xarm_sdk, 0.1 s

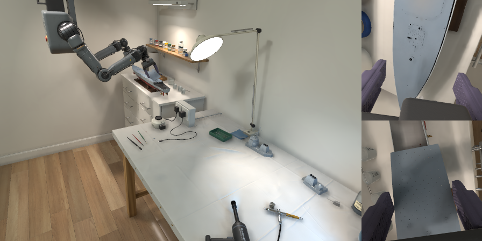R 621 -271 998, 39 -17 -91, -92 0 -40, 80. L 630 239 989, 38 0 -92, -92 0 -38, 94. Base. Camera -152 -1976 1496, 48 76 -44, 86 -51 5
right.set_servo_cartesian([621.4, -270.6, 997.9, -156.4, -8.9, -94.2])
right.set_gripper_position(719)
left.set_servo_cartesian([630.2, 239.0, 989.5, -157.5, 0.2, -90.1])
left.set_gripper_position(850)
base.move(0.0, 0.0, 0.0)

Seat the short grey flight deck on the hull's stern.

right.set_servo_cartesian([625.2, -286.7, 995.3, -163.9, -13.4, -93.7])
right.set_gripper_position(687)
left.set_servo_cartesian([640.3, 241.2, 988.0, -164.7, -0.1, -90.1])
